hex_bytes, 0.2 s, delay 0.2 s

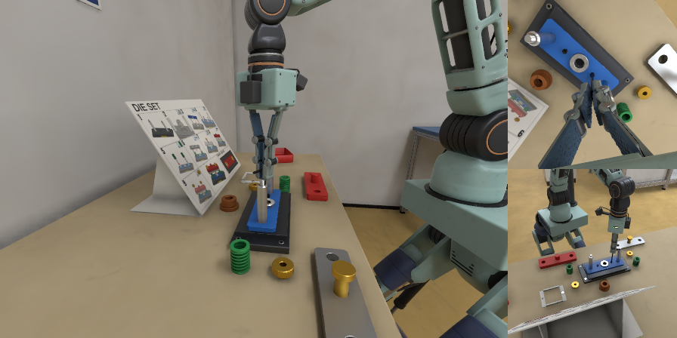R 20 139 436, -1 100 -1, 74 0 -67, 4. Base. Camera 272, 0 30 95, 100 1 0

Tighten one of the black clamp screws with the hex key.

8017FF7E37FB7FC432FFF800800800
